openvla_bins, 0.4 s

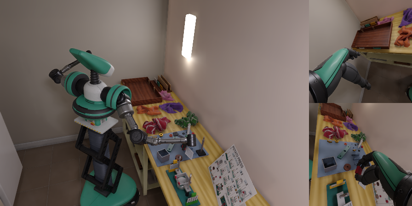R 200 296 1421, -20 74 65, 35 -56 75, 23, tips 15 27 124, 24 65 125, 6 65 125, -10 43 56, -22 42 50. L -500 -287 1970, -4 86 52, -50 43 -75, 96, tips 15 12 123, 21 -106 124, 4 -106 125, -13 -107 122, -28 -104 102. Base. Camera 2044, 4 -85 -52

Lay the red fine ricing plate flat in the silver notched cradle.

111 138 87 122 116 72 21 128 128 128 128 128 128 128 128 128 128 128 128 128 128 128 128 128 128 128 128 128 255 128 128 128 128 128 128 128 128 128 128 128 128 128 128 128 128 128 128
